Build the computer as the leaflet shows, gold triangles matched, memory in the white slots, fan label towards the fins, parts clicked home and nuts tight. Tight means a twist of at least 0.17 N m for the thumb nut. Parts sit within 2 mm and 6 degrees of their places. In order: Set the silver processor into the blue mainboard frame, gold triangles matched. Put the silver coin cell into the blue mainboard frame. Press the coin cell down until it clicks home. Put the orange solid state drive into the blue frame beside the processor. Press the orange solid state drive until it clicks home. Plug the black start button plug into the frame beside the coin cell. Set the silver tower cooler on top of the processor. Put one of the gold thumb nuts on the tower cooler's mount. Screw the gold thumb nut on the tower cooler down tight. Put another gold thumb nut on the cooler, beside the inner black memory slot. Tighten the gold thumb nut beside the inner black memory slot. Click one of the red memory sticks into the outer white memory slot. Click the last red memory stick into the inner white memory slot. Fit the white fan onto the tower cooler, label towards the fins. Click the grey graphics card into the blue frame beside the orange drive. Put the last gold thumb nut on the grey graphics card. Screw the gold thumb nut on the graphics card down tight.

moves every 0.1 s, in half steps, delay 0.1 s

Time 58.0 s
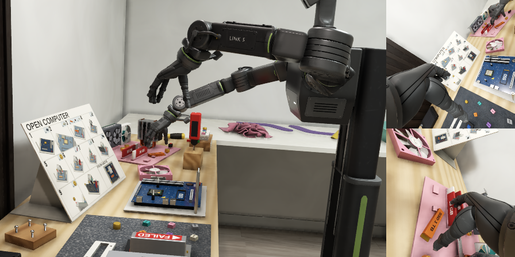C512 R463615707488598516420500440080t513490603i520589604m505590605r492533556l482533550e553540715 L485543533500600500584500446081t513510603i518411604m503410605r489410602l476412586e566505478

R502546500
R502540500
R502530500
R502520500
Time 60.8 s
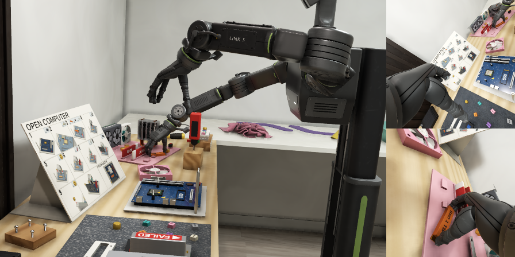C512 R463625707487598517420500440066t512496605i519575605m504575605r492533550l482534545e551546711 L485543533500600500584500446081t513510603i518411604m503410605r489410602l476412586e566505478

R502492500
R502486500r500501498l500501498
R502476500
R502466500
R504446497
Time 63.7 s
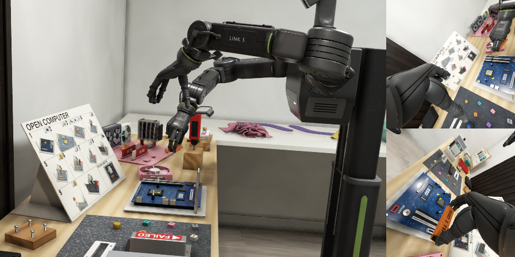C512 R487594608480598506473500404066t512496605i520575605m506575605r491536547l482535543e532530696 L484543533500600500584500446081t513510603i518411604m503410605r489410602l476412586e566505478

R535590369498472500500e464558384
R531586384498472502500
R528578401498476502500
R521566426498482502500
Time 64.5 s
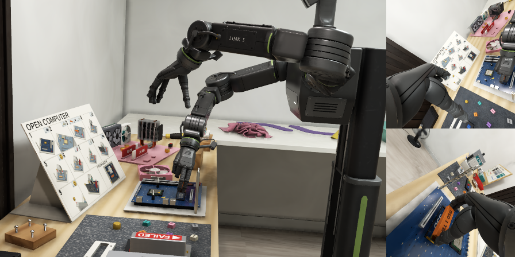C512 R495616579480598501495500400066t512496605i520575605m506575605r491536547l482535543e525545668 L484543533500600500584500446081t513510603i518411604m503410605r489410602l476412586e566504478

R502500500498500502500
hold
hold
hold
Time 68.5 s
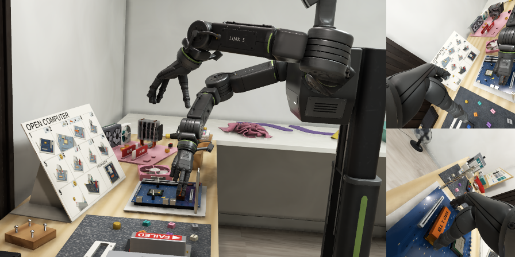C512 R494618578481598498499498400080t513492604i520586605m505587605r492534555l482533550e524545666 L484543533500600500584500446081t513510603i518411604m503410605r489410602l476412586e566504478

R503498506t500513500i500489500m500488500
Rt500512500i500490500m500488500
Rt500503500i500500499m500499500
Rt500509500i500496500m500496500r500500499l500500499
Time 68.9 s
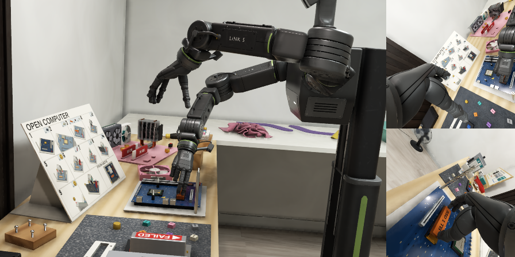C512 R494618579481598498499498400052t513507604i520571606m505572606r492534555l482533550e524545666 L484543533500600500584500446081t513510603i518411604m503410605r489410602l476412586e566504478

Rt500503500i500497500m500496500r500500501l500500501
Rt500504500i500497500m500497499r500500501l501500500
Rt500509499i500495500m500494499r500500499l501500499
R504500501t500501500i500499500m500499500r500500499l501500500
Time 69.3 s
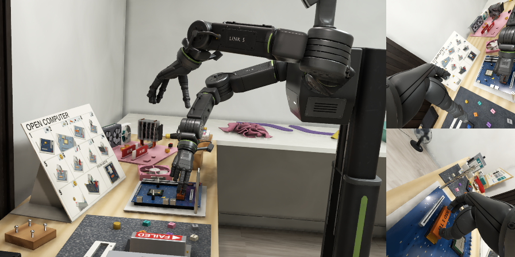C512 R494618579481598498499498400045t513511605i520569605m505569605r492534556l482533550e524545666 L484543533500600500584500446081t513510603i518411604m503410605r489410602l476412586e566504478

R504504501t500507500i500496500m500496500l500500499
R504510501t500496501i500501500m500501501r500500501l500500501
R502516502t500496500m500501500
R502520502t501495500i500501500
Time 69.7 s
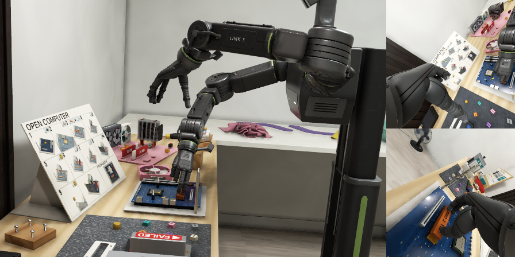C512 R494618579481598498499498400039t512515605i520567605m505566605r492534555l482533549e525545666 L485543533500600500584500446081t513510603i518411604m503410605r489410602l476412586e566504478

R501524504t501495500
R499526504t502495500
R499528504t503495501
R499528506t503495501
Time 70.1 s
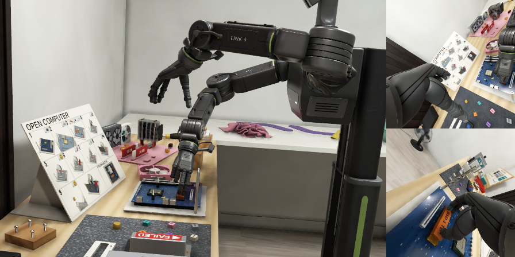C512 R494619578481598499499499400042t511513603i520568605m505568605r492534556l482533550e525546665 L485543533500600500584500446081t513510603i518411604m503410605r489410602l476412586e565504478

R499528506t503495502
Rt504494502
hold
Rt505494502
Rt505493502
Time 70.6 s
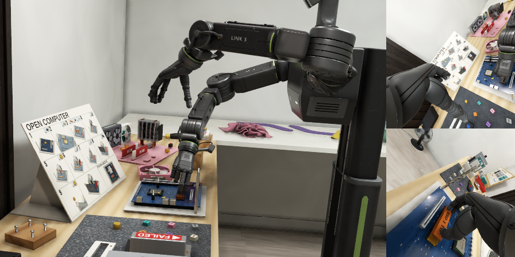C512 R494619578480598500499500400042t511513604i520567605m505568605r492534556l482533550e524546665 L485543533500600500584501446081t513510603i518411604m503410605r489410602l476412586e565504478

Rt506493502i500501500
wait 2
R499532508t506492501
hold
Rt507492501
hold
Rt507492500
Rt508491500
hold
R499530508
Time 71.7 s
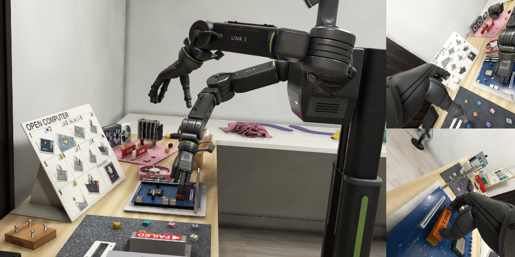C512 R494619578480598500499500400043t512512604i520568605m505568605r492534556l482533550e524545664 L485543533500600500584501446081t513510603i518411604m503410605r489410602l476412586e565504478

Rt508491501
Ri500499500
Rt508491501
Rt509491501
hold
R501528510
R501516510492500499500
R504504512490500500500
R505500519484500498500
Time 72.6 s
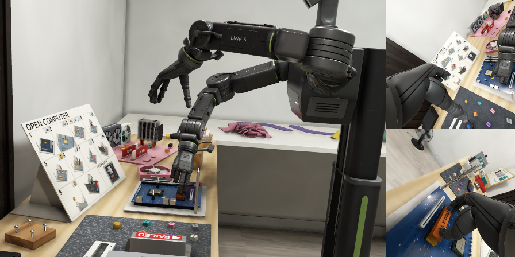C512 R494618578480598500499500400043t512512604i520567605m505568605r492534556l482533550e524545665 L485543533500600500584500446081t513510603i518411604m503410605r489410602l476412586e565504478

R506498529478500499500t509490501
R508500539476500500500
R508502541476500502500t506492501
R507510533482500501500t504494500
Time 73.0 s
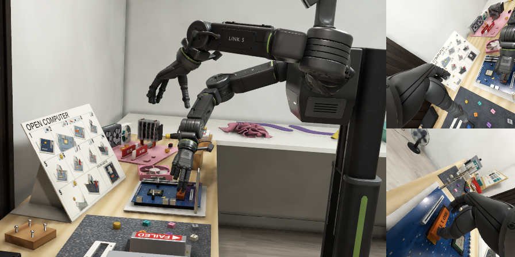C512 R494617581481598492499492400046t517509605i520567605m505568605r492534556l482533550e526546671 L484543533500600500584500446081t513510603i518411604m503410605r489410602l476412586e565504478

R505518521t500498500i500501500
R503516510t497492499
R505516503t495499499
R502516500t495501499i500499500
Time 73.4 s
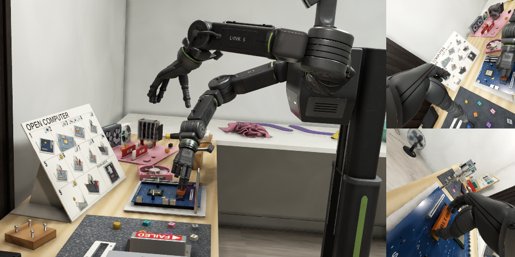C512 R495618584480597485499484401049t518506605i520568605m505568605r492534556l482533550e528548676 L485543533500600500584500446081t513510603i518411604m503410605r489410602l476412586e566504478

R501506496t496502500m500499500
R503502493t498509500i500495499m500496499r500500498l500500499
Rt500511500i499494499m500495499l500500498
R505502493t500513499i499494499m500495499r500500497
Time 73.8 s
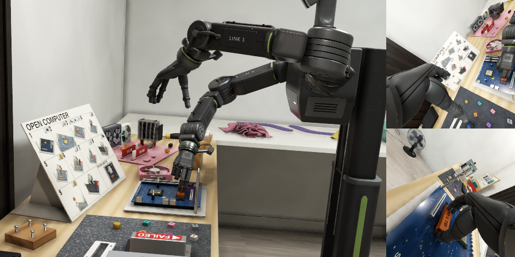C512 R495619584481597485499484401050t513504605i520567605m505567605r492534555l482533550e528549676 L484543533500600500584500446081t513510603i518411604m503410605r489410602l476412586e566504478

Rt501513499l501500498
R504500497t501510499i500498500r500500498l501500498
Rt500503500i500495500m500496500r500500498
Rt500494500i501506501m500506501r500500502l500500501
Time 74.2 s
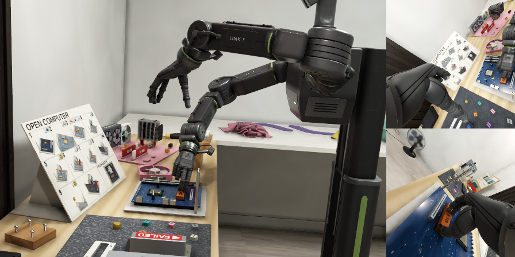C512 R495620583481597484499484401032t513517604i519562604m505562604r492534552l483533547e528549675 L484543533500600500584500446081t513510603i518411604m503410605r489410602l476412586e566504478

Rt500493500i501507501r500500502
Rt500493500i501509501
Rt500498500i501507500r500500502l500500501
R502498500l500500502
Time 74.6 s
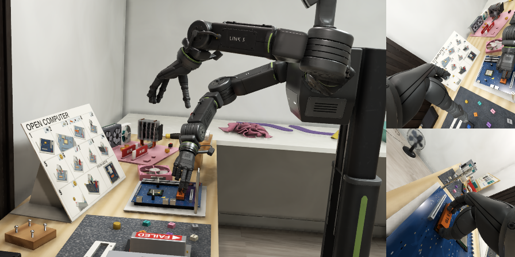C512 R495620583481597484499484401044t513511604i520568605m505567605r492534554l482533548e528550675 L484543533500600500584500446081t513510603i518411604m503410605r489410602l476412586e566504478

R502492500504500501500i500501500
R502488498508500501500i499497500
R501486492512500500500
R498488486514500500500
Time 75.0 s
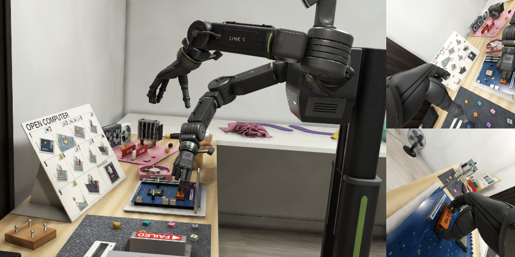C512 R495619583480597486499485401046t513511604i520571605m505568605r492534555l482533550e528549674 L484543533500600500584500446081t513510603i518411604m503410605r489410602l476412586e566504478

R497492478514500500500
R496496476514500500500i500499500
R499500482
R500504490
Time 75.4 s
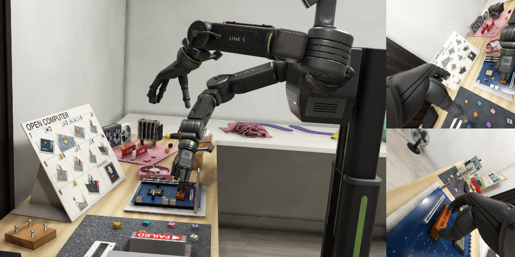C512 R494618580480598493499493400045t513511604i520568605m505568605r492534555l482533550e526547670 L484543533500600500584500446081t513510603i518411604m503410605r489410602l476412586e566504478

hold
hold
hold
hold
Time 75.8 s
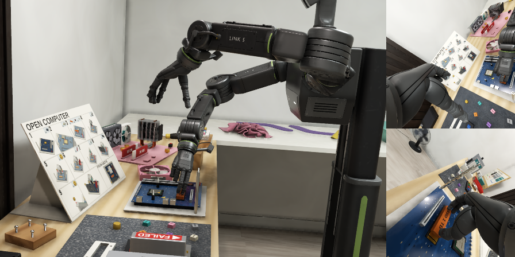C512 R494618579481598496499495400044t513511604i520568605m505568605r492534555l482533550e525547668 L485543533500600500584500446081t513510603i518411604m503410605r489410602l476412586e566504478

hold
R502506502
R502512502t500501501
R502516502
R502522502
R502524502
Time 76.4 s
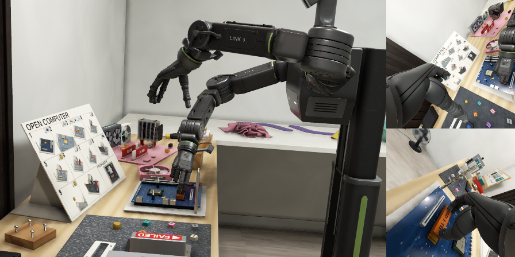C512 R494619579480598496499495400045t512510605i519567605m505568605r492534555l482533550e525547667 L485543533500600500584500446081t513510603i518411604m503410605r489410602l476412586e566504478

R501528504t501502500i501501500
R499528504t502503500
hold
Rt503504500
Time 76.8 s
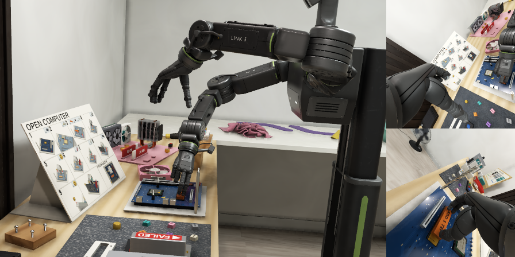C512 R494619578480598497499497400046t511509604i520567605m505568605r492534555l482533550e525547666 L485543533500600500584500446081t513510603i518411604m503410605r489410602l476412586e565504478

Rt504505501
hold
Ri500500501
Rt504506501
Rt505506501
R499526504t503505500i500497500m500498500
R501512506t502506500i500495500m500495500
R503492506
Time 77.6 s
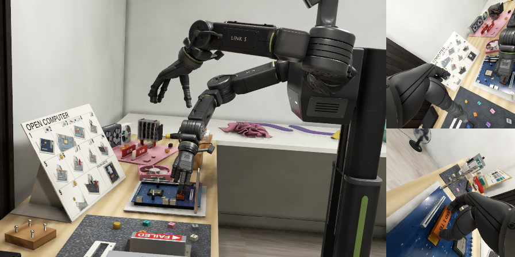C512 R494619578480598497499496400045t511509604i520567605m505567605r492534555l482533550e525547666 L485543533500600500584500446081t513510603i518411604m503410605r489410602l476412586e565504478

R501466508m500495500
R502436512498502500500i500495500m500496500
R502398528498508500500t501504500i500496500
R501376548500516498500t500504500
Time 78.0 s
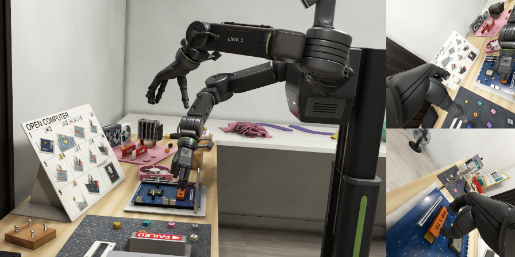C512 R494614579481598496499496400034t513515604i520563605m505561605r492534555l482533550e525546669 L484543533500600500584500446081t513510603i518411604m503410605r489410602l476412586e565504478

R497370575499528496500t500501500i500499500e504426582
R492378596499538494500t500506499i500497499m500497499r500500499l500500499
R489388615499544494500t500502500i500499500m500500501r499500500l500499500
R487400627499548494500t500504500i500498500m500499500r500501500l500499500
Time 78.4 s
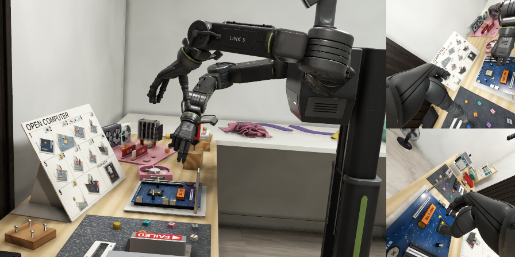C512 R493594591482598499484496401027t513519604i520559605m505559605r492534555l482533550e525535681 L485543533500600500584500446081t513510603i518411604m503410605r489410602l476412586e566504478

R486410638499548494500t501508498i500496499m500496499r500501498l500500499
R487420643499548494500t500499500i500501500m500501500r500500501l501500500
R486428648499548494500i500502500r500500501e569454599
R486434652499548494500m500503501l500500501
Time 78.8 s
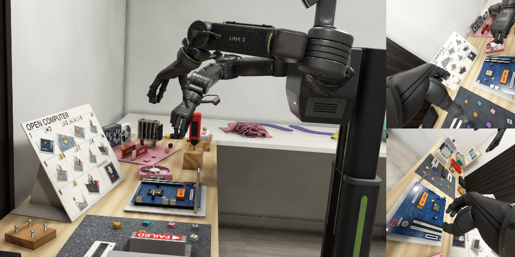C512 R491580612485599502459496409022t513523604i520558605m505558605r492534555l482533549e533527698 L485543533500600500584500446081t513510603i518411604m503410605r489410602l476412586e566504478

R485442656499548494500
R485448658499548494500
R486456660499548492500
R486460660499548494500
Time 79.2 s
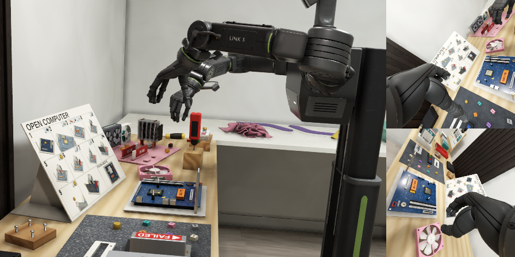C512 R488571635488599505437496422028t513519604i520560605m505560605r492534556l482533550e546522713 L484543533500600500584500446081t513510603i518411604m503410605r489410602l476412586e566504478

R486468662499548494500
R484472664497550494500e582486548
R484478664497550494500
R484484664497548496500
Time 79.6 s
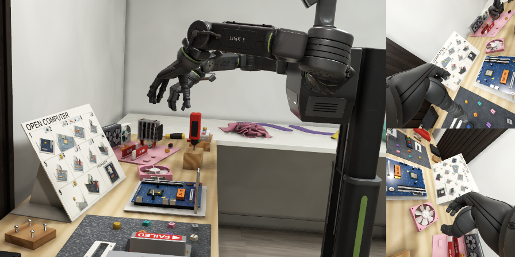C512 R486566661493600505419498441028t513519604i520560605m505560605r492534556l482533550e560519723 L485543533500600500584500446081t513510603i518411604m503410605r489410602l476412586e566504478

R484492664497548496500
R484498664497548496500
R486506664497550496500
R486512662497550496500
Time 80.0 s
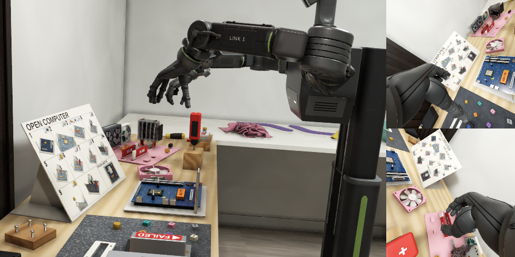C512 R483565686497600505407499464028t513519604i520560605m505560605r492534556l482533550e571519727 L485543533500600500584500446081t513510603i518411604m503410605r489410602l476412586e566504478

R486524662496550499500
R486534660496552499500
R487548656496552499500
R486560650498552498500
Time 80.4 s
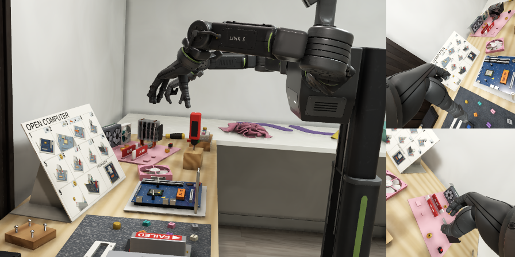C512 R480569711499600502400500491028t513519604i520560605m505560605r492534556l482533550e577520729 L485543533500600500584500446081t513510603i518411604m503410605r489410602l476412586e566504478

R487578642498550498500
R489594629498550500500e469516493
R490614611498546500500
R492626592498540500500
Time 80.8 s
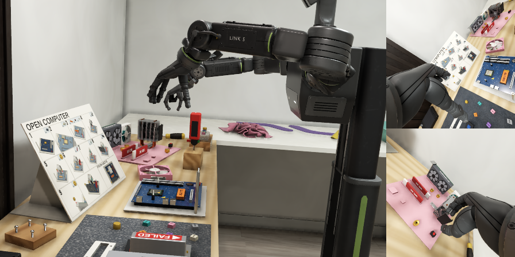C512 R478581733501600499402501518028t513519604i520560605m505560605r492534556l482533550e575522729 L485543533500600500584500446081t513510603i518411604m503410605r489410602l476412586e566504478

R496626565500528500500
R498618543500516502500
R499598522
R501576510
